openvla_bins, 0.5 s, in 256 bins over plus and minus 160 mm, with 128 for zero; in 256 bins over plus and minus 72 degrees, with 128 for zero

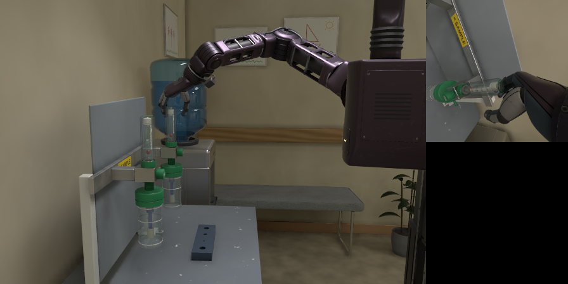R -115 -88 1103, -7 82 56, -99 3 -16, 38, tips 13 15 104, 18 67 105, 4 64 105, -10 64 102, -23 66 92. Base. Camera 519, 0 -99 -16

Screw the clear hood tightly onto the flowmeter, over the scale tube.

117 128 128 128 128 128 117 128 128 128 128 128 128 128 129 128 128 128 128 128 128 128 128 128 128
